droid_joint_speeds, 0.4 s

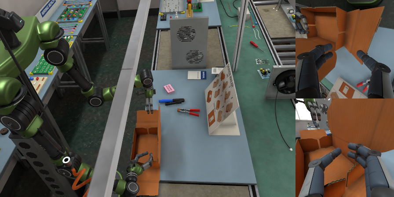R joints 8 9 57 80 -100 -31, 536 -49 89, 56 83 -1, 82 -56 12, 15, tips 0 -17 145, 12 16 146, -12 13 145. L joints 12 13 99 -9 -110 -101, 528 257 148, 4 -52 -85, -5 85 -52, 60, tips 0 39 145, 12 -38 147, -12 -38 146. Torso joints 713. Base. Camera 751 -872 1342, -15 71 -69, 99 10 -11

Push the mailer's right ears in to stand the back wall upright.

[-0.02, -0.01, 0.00, 0.04, 0.07, -0.01, 0.86, 0.000, 0.000, 0.000, 0.000, 0.002, 0.000, 0.000, 0.000, 0.000, 0.71, -0.14, -0.48, 1.13, 0.09, -0.18, 0.52, 0.000, 0.000, 0.000, 0.000, 0.000, 0.000, 0.000, 0.000, 0.000, 0.000, 0.000, 0.000, 0.000]
